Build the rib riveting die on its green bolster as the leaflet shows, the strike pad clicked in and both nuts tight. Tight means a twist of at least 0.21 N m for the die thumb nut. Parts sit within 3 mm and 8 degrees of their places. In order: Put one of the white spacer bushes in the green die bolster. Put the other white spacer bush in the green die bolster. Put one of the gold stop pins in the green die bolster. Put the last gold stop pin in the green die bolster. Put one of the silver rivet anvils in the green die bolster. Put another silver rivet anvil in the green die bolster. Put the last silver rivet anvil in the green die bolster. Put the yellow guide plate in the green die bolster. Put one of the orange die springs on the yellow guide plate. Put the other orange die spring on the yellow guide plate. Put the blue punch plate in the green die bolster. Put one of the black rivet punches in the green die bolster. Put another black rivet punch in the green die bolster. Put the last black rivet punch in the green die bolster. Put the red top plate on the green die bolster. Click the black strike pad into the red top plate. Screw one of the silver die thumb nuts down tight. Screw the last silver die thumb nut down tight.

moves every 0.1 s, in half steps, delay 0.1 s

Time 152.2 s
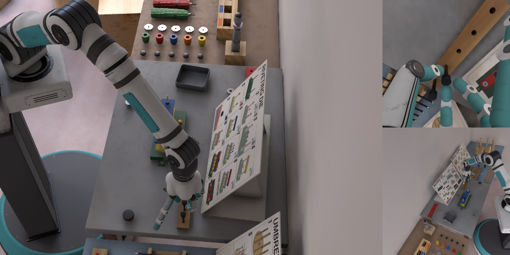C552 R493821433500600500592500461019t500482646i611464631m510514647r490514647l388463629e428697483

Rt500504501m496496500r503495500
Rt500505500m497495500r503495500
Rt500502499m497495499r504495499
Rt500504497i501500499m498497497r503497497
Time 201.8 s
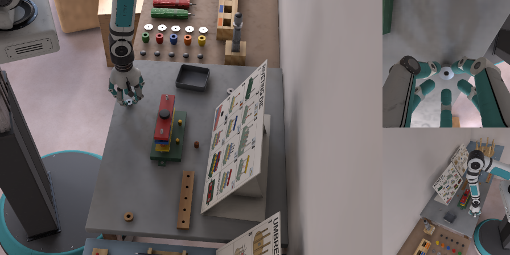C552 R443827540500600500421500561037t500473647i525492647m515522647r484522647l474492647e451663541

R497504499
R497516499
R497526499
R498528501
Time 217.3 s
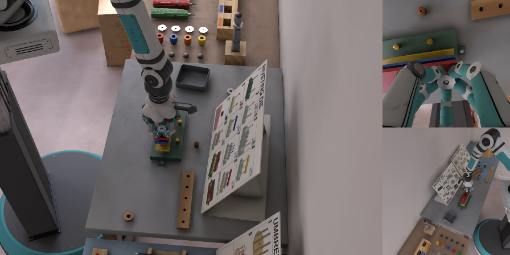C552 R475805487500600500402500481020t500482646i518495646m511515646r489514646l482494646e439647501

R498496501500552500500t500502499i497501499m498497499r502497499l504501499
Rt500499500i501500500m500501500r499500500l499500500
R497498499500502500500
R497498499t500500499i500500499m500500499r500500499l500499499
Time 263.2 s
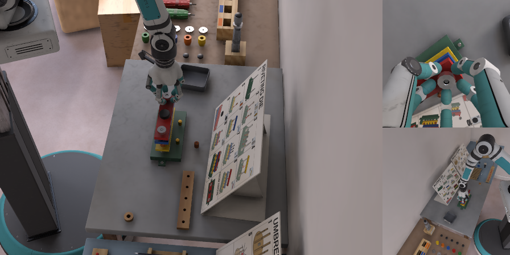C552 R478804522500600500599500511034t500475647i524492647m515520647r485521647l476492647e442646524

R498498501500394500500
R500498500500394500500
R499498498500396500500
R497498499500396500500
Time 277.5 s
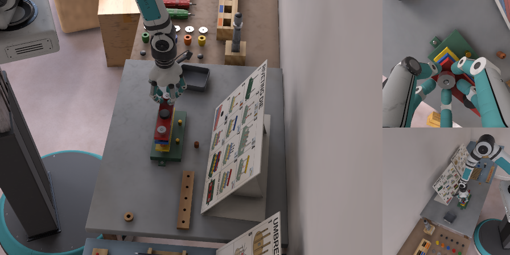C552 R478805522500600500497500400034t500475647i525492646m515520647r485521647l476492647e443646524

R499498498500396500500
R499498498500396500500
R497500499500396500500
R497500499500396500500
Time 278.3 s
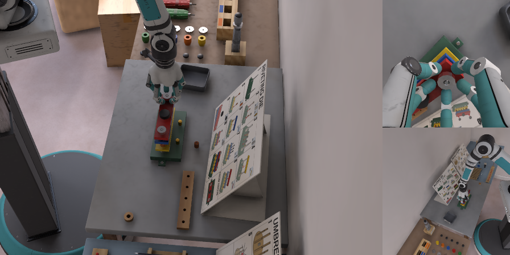C552 R478805522500600500600500496034t500475647i525492646m515520647r485521647l476492647e443646524

R497498499500396500500
R498498501500396500500
R498498501500396500500
R499498498500396500500
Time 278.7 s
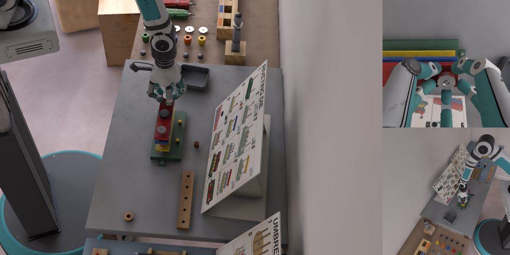C552 R478805522500600500575500566034t500475647i525492646m515520647r485521647l476492647e443646524

R499500498500396500500
R497500499502396499500t500502500i499501500m499499500r501498500l502501500
R497498499500396500500t500505500i496502500m497496500r503495500l505502500
R497498499500398500500t500505500l505502500
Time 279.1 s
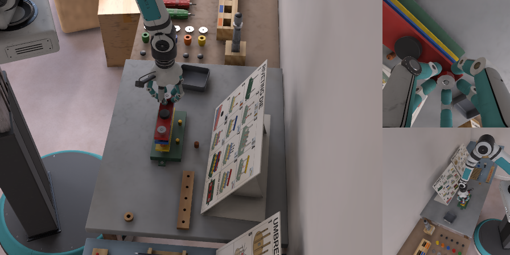C552 R478805522500600500507500600033t500476647i524492646m514520647r486520647l477493647e443646524

R498498501500428500500t500505500i495501500m497496500r503495500l505502500
Rt500501500i495501500m497496500r504495500l503501500
R497498499500524500500t500499500i495501500m497496500r502497500l501500499
R497500499500572500500i495502500m500500499r501500499
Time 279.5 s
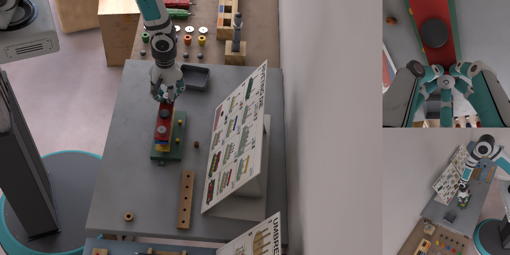C552 R478805522500600500468500595024t500479647i519494647m512516647r488515648l480493648e443646524

R499500498500598500500t500509496i492503495m494492495r507490494l512504494
R499500498500604500500t500517492i484506489m488485488r512481487l522507488
R499498498500604500500t500521488i476508483m483478483r516474481l528509482
R497498499500604500500r514474481l527507483
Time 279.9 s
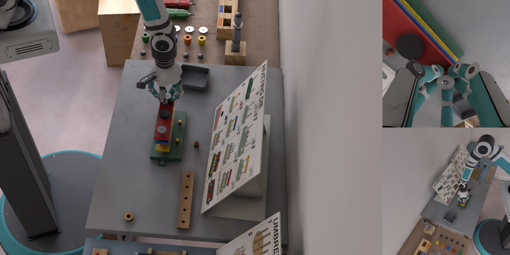C552 R478805522500600500537500593021t500481646i517494646m511515646r491516647l482495646e443647524

R497496499500604500500i478509484m484480484r512474481
R497496499500604500500i478511484m483481484r511473481l527505483
R497496499500604500500
R496496497500604500500
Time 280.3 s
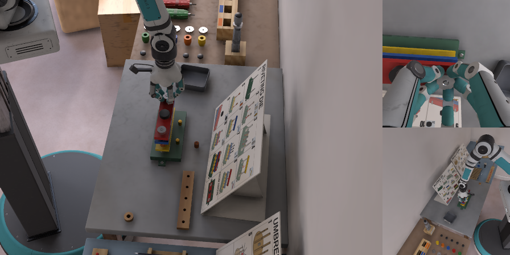C552 R478805522500600500592500540020t500481646i516493646m511514646r492516647l482495646e443647524

R496496497500604500500r510473481
R496496497500604500500
R496496497500604500500
R496496497500604500500i479511484r509472481l527505483
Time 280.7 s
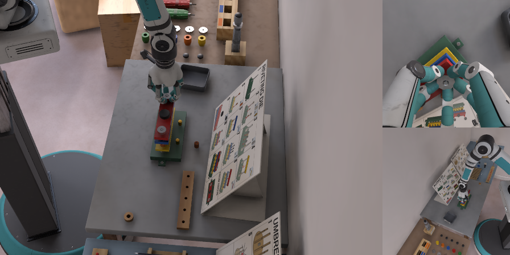C552 R478805522500600500594500465020t500481646i516494646m511514646r492516647l482495646e443647524

R496496497500604500500
R495496498500604500500
R495496498500604500500
R496496500500594500500
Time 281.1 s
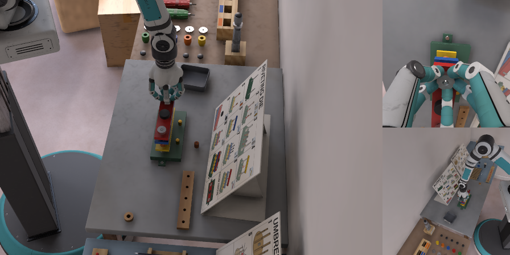C552 R478805522500600500542500409020t500481646i516494646m510514646r491515647l482494646e443647524

R496496500500556500500i479512484r509471481
hold
hold
R496496500502504499500
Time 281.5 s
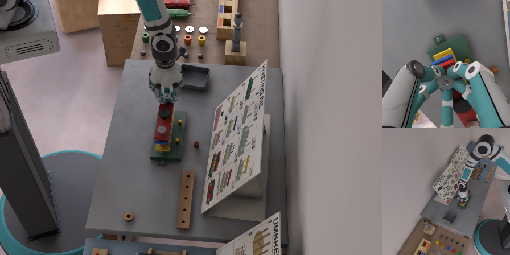C552 R478805522500600500509500400020t500481646i516494646m511514646r491516647l482495646e443647524

R496496500502526499500i479513485m483482485r508470481l527504484
R496496500500548500500
R496496500500558500500
R496496500500558500500r507470480l528504482
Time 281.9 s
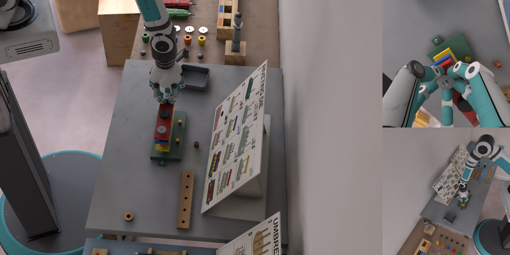C552 R478805522500600500486500401020t500481646i516494646m511514646r491516647l482495647e443647523

R496496500500538500500
Ri480516484m482484485r506469480l528502482
hold
R496496502500502500500i481517484r504468480l528500483
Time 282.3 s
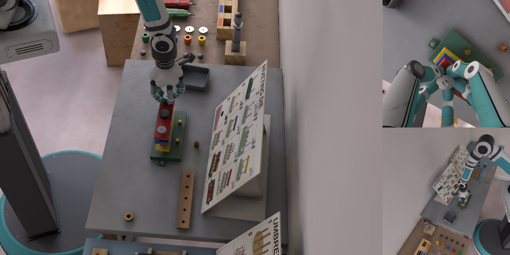C552 R478805522500600500465500406019t500481646i516492646m511513646r492516647l482496646e443647523

hold
hold
R496496502500520500500t500520488i481518484m481485485l529499483
R496496502500536500500
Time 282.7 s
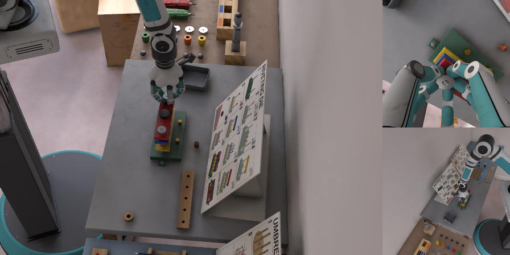C552 R478805522500600500464500407019t500481646i516492646m511513646r492516647l482495647e443647523

R496496502500530500500
Ri481519484m480486485l529498483
hold
Ri482520484l529497483
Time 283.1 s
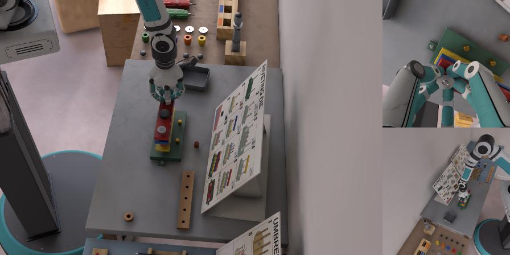C552 R478805522500600500450500414019t500481646i516492646m511513646r492516647l482495647e443647524

Rt500515492i484513488m485489490r506474485l522502488
Rt500505498i495505497m495496497r502492496l508500497
Rt500499500i501500500m501500500r499500500l500501500
Rr499500500l500499500
Rm500500499r498499500l499499500
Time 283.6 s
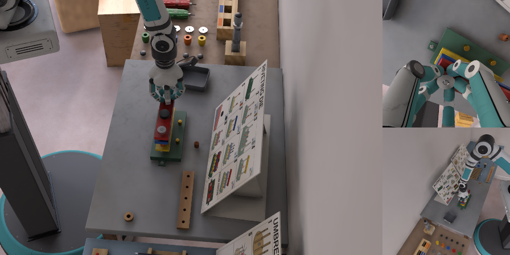C552 R478805522500600500449500414024t500479647i518491646m513515647r493519647l480496647e443647524

Rt500499499i500501499m499500499r498499499
Rt500497499i502500499m500502499r497501499l497498499
Rt500494499i506500499m502505499r493504499l495497499
Rt500495501i507500500m503507500r492504500
Rt500498501i505501501m502505501r495502500
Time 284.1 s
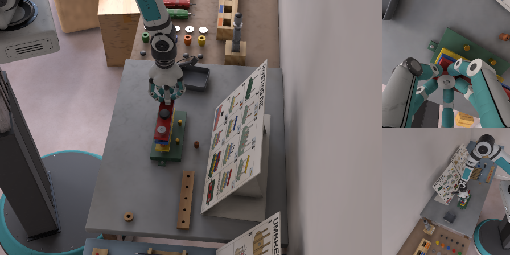C552 R478805522500600500449500414031t500475646i521491645m514518645r488520646l477493646e443646524

Ri502501501m501502501
Rr500499500
R497494499
R497476499
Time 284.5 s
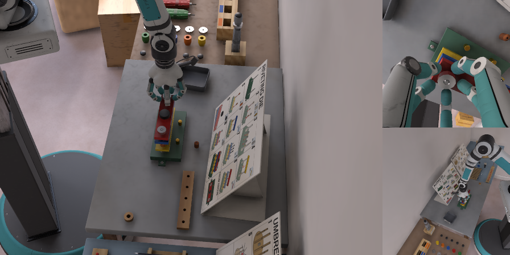C552 R478805522500600500449500414036t500474647i525492646m515521646r484521646l475492646e443646524

R493458499t500498500i502500500m501501500r499501500l498499500
R471438501t500494500i505498500m503504500r497504500l495498500
R448426504t500491500i508497500m505507500r495507500l492497500
R427430506t500490500i510497500m506508500r494508500l490497500
